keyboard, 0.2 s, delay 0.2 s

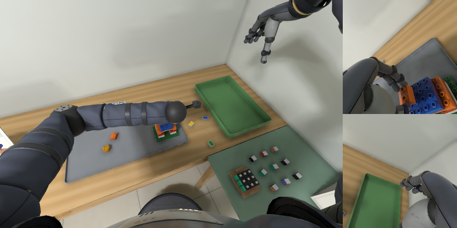R 266 233 428, 0 100 0, -7 0 100, 96, tips 15 -12 123, 21 106 124, 4 106 125, -13 107 122, -28 104 102. L -43 535 368, -12 99 2, 43 7 -90, 25, tips 14 -25 124, 25 -65 126, 6 -65 124, -10 -43 56, -22 -42 51. Camera 665, 0 81 59, 100 0 0

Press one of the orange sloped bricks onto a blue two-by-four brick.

L> x15
